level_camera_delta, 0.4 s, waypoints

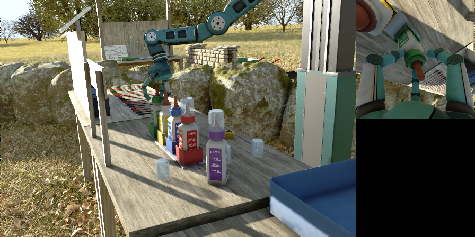R -101 279 1395, -19 96 21, -63 -28 72, 57, tips 0 -37 153, 32 18 152, -32 18 153. Base. Camera 1250, -1 26 97, 100 5 0

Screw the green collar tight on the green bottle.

R499501499500392499500t500500500i500500500m501500500 B500500500
